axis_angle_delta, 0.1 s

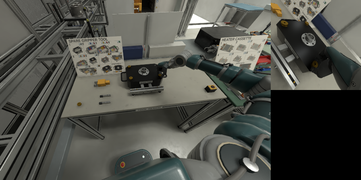R 554 -350 953, 0 2 -100, 97 24 0, 10, tips 15 29 124, 16 62 125, 7 45 62, -10 43 56, -22 41 51. Base. Head -17 52. Camera 124 -28 1422, 59 -18 -79, -29 -96 0

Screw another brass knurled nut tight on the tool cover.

position: 0.0 0.0 0.0; rotation: 0.04 0.04 -1.00 1.5; gripper: 0.0; thumb: 0.8 4.0 -1.9; index: 0.6 -3.6 -1.9; middle: 0.0 0.0 0.0; ring: 0.0 0.0 0.0; little: 0.1 -0.1 0.0
base: 0.0 0.0 0.0
